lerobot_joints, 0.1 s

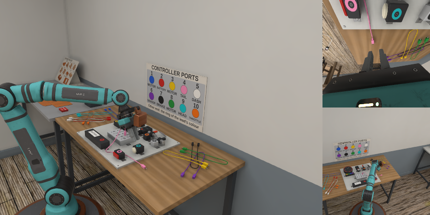R joints 42 -23 120 -19 65 47, 336 -336 139, 4 -44 -90, 99 11 0, 19. Base. Camera -463 -1189 725, 72 61 -33, 66 -75 3
{"j1.pos": 41.9, "j2.pos": -23.4, "j3.pos": 119.6, "j4.pos": -19.2, "j5.pos": 65.0, "j6.pos": 47.3, "grip.pos": 17, "forward.pos": 0.0, "left.pos": 0.0, "turn_left.pos": 0.0}

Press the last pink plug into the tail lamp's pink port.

{"j1.pos": 39.8, "j2.pos": -22.0, "j3.pos": 126.0, "j4.pos": -32.0, "j5.pos": 59.6, "j6.pos": 67.7, "grip.pos": 17, "forward.pos": -0.1, "left.pos": -0.1, "turn_left.pos": 0.0}
